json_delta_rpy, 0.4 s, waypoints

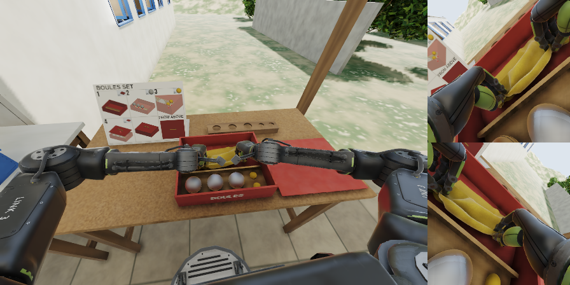R 476 -195 35, 10 3 -99, 99 13 10, 0, tips 16 43 125, 22 57 126, 3 49 127, -13 47 122, -28 49 109. L 484 -23 37, 10 -5 -99, -96 24 -11, 0, tips 16 -37 123, 26 -46 124, 4 -47 123, -12 -47 122, -27 -49 110. Base. Head -9 46. Camera 102 -14 560, 68 -11 -72, -16 -99 0

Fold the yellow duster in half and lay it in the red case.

{"right": {"position": {"x": -0.7, "y": 1.3, "z": 0.7}, "thumb": {"thumb_x": 1.1, "thumb_y": 26.0, "thumb_z": -11.4}, "index": {"index_x": -1.9, "index_y": -15.4, "index_z": -6.4}, "middle": {"middle_x": 1.8, "middle_y": -9.1, "middle_z": -4.4}, "ring": {"ring_x": 0.0, "ring_y": -0.1, "ring_z": 0.0}, "little": {"little_x": 0.0, "little_y": 0.7, "little_z": 0.5}}, "left": {"position": {"x": 0.4, "y": 2.1, "z": -0.1}, "thumb": {"thumb_x": 1.9, "thumb_y": -16.4, "thumb_z": -6.7}, "index": {"index_x": -6.6, "index_y": 11.0, "index_z": -4.7}, "middle": {"middle_x": 0.3, "middle_y": 2.3, "middle_z": -1.2}, "little": {"little_x": 0.1, "little_y": 0.0, "little_z": 0.0}}}
